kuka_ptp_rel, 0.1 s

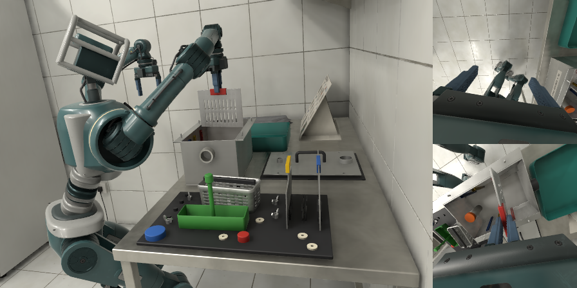R joints 131 8 -104 59 -51 104 -72, 481 -41 315, 0 0 -100, 84 54 0, 10. L joints 158 64 -119 106 -54 114 -108, 327 329 302, 0 0 -100, 49 -87 0, 110. Torso joints 264. Base. Camera -150 -1171 464, 45 85 -27, 86 -49 -10

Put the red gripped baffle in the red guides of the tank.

R: PTP_REL {A1 -0.35, A2 0.19, A3 0.62, A4 0.30, A5 -0.54, A6 0.12, A7 -2.99}
R: GRIP(0.0)
